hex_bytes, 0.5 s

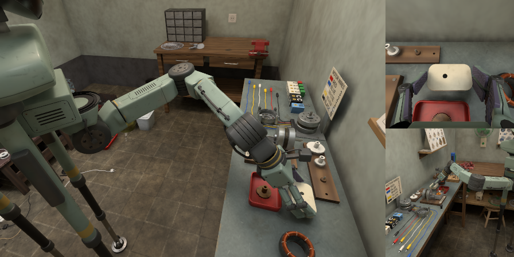R 268 475 311, 64 74 -18, -27 0 -96, 93. Base. Camera 524, -2 62 79, 100 4 0

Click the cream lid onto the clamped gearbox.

85544D4188008008004C5800800800
